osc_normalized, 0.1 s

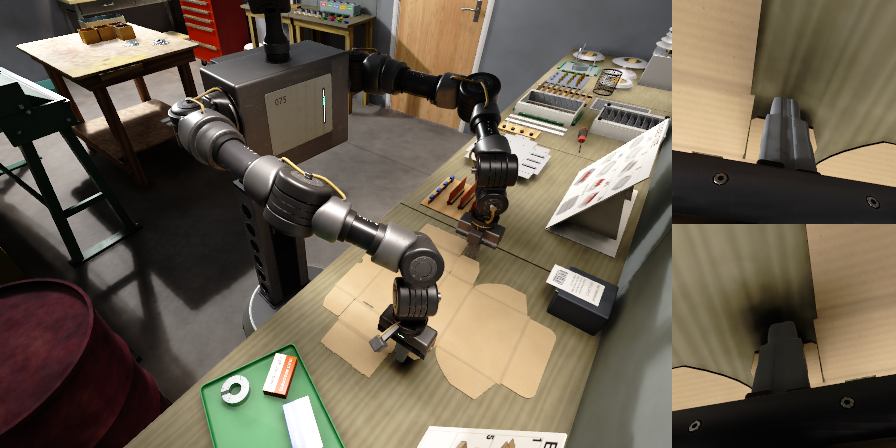R 662 -175 31, 0 -2 -100, -99 -14 0, 0. L 604 208 31, 0 2 -100, 99 16 0, 0. Base. Camera 862 -543 776, -55 50 -66, 68 73 -1

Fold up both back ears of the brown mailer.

[0.005, 0.002, -0.002, 0.000, 0.000, 0.000, 1.00, -0.006, -0.001, 0.004, 0.000, 0.000, 0.000, 1.00, 0.000, 0.000, 0.000]
